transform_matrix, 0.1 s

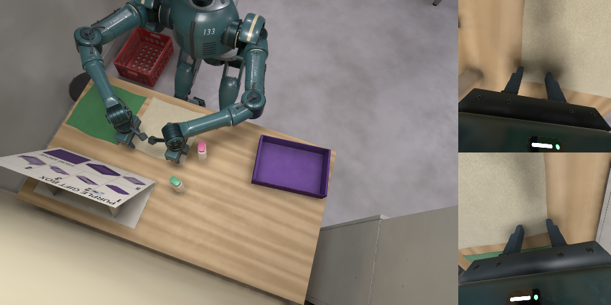R 558 -103 842, 1 2 -100, 100 0 1, 46. L 557 91 840, 0 0 -100, -100 -1 0, 44. Base. Camera 859 347 1883, -34 -6 -94, -32 94 5
right matrix: 0.002 1.000 0.009 0.558 1.000 -0.002 0.019 -0.103 0.019 0.009 -1.000 0.842; gripper: 0.046
left matrix: 0.005 -1.000 0.001 0.557 -1.000 -0.005 -0.005 0.091 0.005 -0.001 -1.000 0.840; gripper: 0.044
base: 0.000 0.000 0.000

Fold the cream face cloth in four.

right matrix: 0.000 1.000 0.001 0.557 1.000 0.000 0.008 -0.105 0.008 0.001 -1.000 0.840
left matrix: 0.007 -1.000 0.007 0.557 -1.000 -0.007 -0.009 0.091 0.009 -0.007 -1.000 0.840
